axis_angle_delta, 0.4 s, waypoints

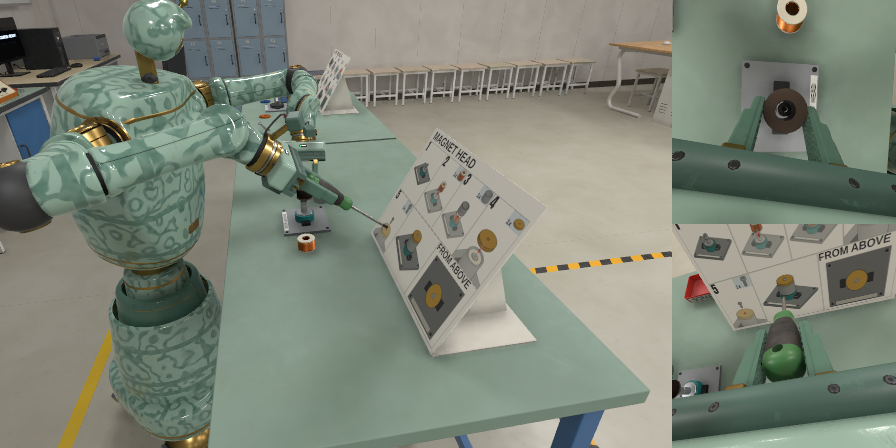R 595 -258 221, 70 35 -62, 39 -92 -9, 32. L 476 30 95, 7 -46 -89, -99 -17 1, 41. Base. Camera 739 -954 540, -16 86 -48, 99 17 -2

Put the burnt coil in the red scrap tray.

right position: 0.1 -0.1 -0.1; rotation: -0.05 0.62 0.78 0.1; gripper: 0.0
left position: 7.4 2.8 2.0; rotation: 0.11 0.04 0.99 16.4; gripper: 3.1
base: 0.0 0.0 0.0
